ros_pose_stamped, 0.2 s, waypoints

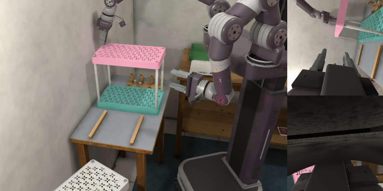R 606 -399 328, 25 -13 -96, -38 -92 3, 32. L 363 51 290, 66 -75 3, 2 -2 -100, 54. Base. Camera 738 990 819, -21 -83 -52, -97 25 -1
right_pose: {position: {x: 0.6062, y: -0.3989, z: 0.3280}, orientation: {x: 0.971, y: -0.191, z: 0.137, w: 0.040}}
right_gripper: {position: 0.0316}
left_pose: {position: {x: 0.3631, y: 0.0510, z: 0.2898}, orientation: {x: -0.244, y: 0.654, z: -0.671, w: 0.252}}
left_gripper: {position: 0.0538}
base: {forward: 0.0000, left: 0.0000, turn_left: 0.000}

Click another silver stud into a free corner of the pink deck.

right_pose: {position: {x: 0.6048, y: -0.3990, z: 0.3276}, orientation: {x: 0.972, y: -0.195, z: 0.128, w: 0.028}}
right_gripper: {position: 0.0314}
left_pose: {position: {x: 0.3654, y: 0.0494, z: 0.2896}, orientation: {x: -0.244, y: 0.655, z: -0.669, w: 0.252}}
